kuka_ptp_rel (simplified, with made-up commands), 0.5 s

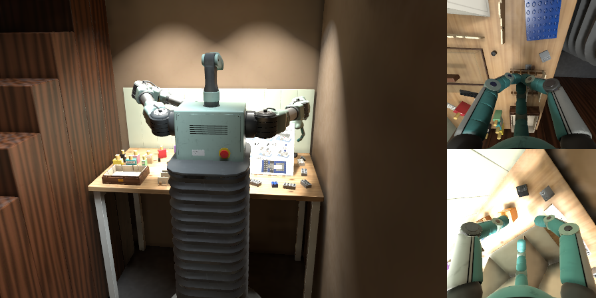R joints 88 32 -99 32 -100 81 -41, 709 -394 146, 25 8 -96, -92 -28 -27, 51, tips 0 -33 146, 29 17 147, -29 17 147. L joints 106 35 -113 128 -113 85 -82, 384 139 169, 0 0 -100, -85 -53 0, 0, tips 0 6 146, 7 -5 147, -7 -5 146. Torso joints 414. Base. Camera -1323 -209 810, 93 11 -34, 12 -99 -1

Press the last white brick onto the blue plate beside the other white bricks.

R: PTP_REL {A1 -5.50, A2 5.62, A3 1.63, A4 3.83, A5 1.30, A6 -5.84, A7 -0.34}
L: PTP_REL {A1 -0.04, A2 0.00, A3 -0.03, A4 -0.16, A5 0.05, A6 -0.03, A7 -0.16}
